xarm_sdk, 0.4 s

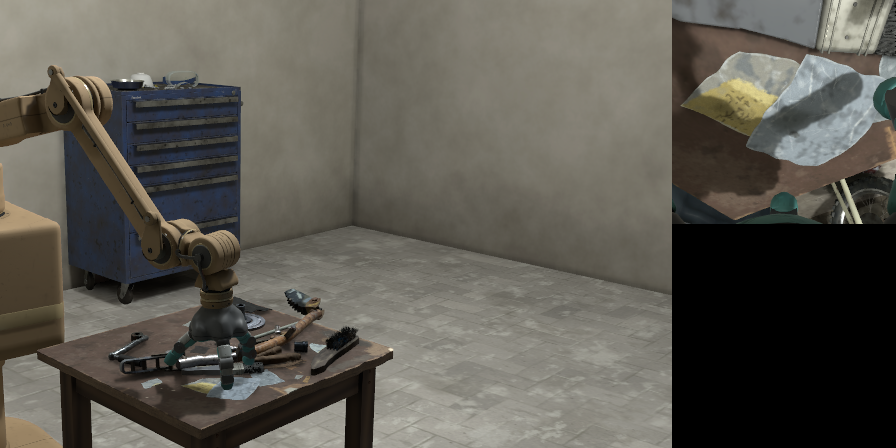R 248 -659 642, 3 -4 -100, 58 -81 5, 133, tips 0 -98 107, 59 34 119, -59 34 119. Camera -617 -1948 1262, 65 73 -22, 75 -66 3
arm.set_servo_cartesian([247.7, -658.6, 642.4, 177.1, -0.2, 35.9])
arm.set_gripper_position(850)
arm.move_thumb(0.0, -97.7, 107.1)
arm.move_index(58.8, 34.0, 119.5)
arm.move_middle(-58.8, 34.0, 119.5)

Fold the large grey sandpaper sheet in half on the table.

arm.set_servo_cartesian([249.5, -659.6, 613.5, 179.8, -0.2, 35.9])
arm.move_thumb(0.0, -97.9, 107.0)
arm.move_index(59.4, 33.6, 119.4)
arm.move_middle(-59.4, 33.6, 119.4)
